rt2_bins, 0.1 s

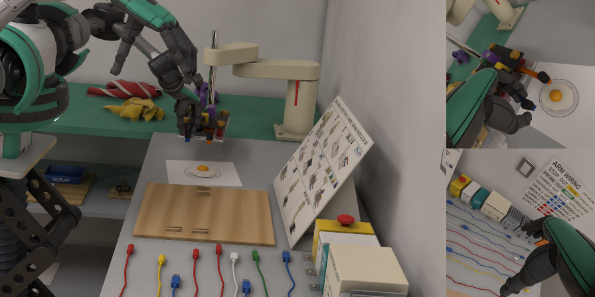R 393 -472 456, 0 0 -100, 100 0 0, 96, tips 15 -12 123, 21 106 124, 4 106 125, -13 107 122, -28 104 102. L 379 332 124, -1 0 -100, -51 -86 1, 24, tips 15 -27 124, 24 -67 125, 6 -66 125, -10 -40 65, -22 -39 57. Base. Camera 566 -1638 713, -4 95 -31, 99 7 8

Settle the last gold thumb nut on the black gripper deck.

0 128 128 128 128 128 128 0 128 128 128 128 128 128 128 128 128 128 128 128 128 128 128 128 128 134 128 128 128 191 128 128 128 128 128 128 128 128 128 128 128 128 128 128 128 128 128 128
